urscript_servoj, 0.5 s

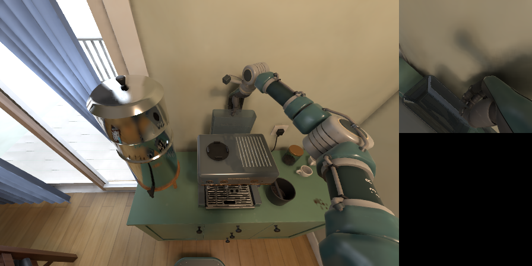R joints 79 31 -71 59 75 -76 18, 693 -163 1145, -32 5 -95, 94 18 -31, 0, tips 15 45 123, 21 58 124, 3 57 124, -12 54 121, -28 57 110. Torso joints 885. Base. Head 0 47. Camera 138 -5 1605, 68 0 -73, 0 -100 0
servoj([1.3776, 0.5396, -1.2395, 1.0300, 1.3048, -1.3274, 0.3149])
rq_move(255)
set_thumb([0.015, 0.045, 0.123])
set_index([0.021, 0.058, 0.124])
set_middle([0.003, 0.057, 0.124])
set_ring([-0.012, 0.054, 0.121])
set_little([-0.028, 0.057, 0.110])
set_torso([0.885])
set_base([0.000, 0.000, 0.0000])
set_head([0.0016, 0.8198])

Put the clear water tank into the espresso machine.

servoj([1.3575, 0.5478, -1.2393, 1.0055, 1.2965, -1.3181, 0.2784])
set_thumb([0.016, 0.080, 0.101])
set_index([0.020, 0.039, 0.115])
set_middle([0.004, 0.046, 0.119])
set_ring([-0.012, 0.052, 0.121])
set_little([-0.028, 0.058, 0.110])
set_base([0.000, 0.000, 0.0005])
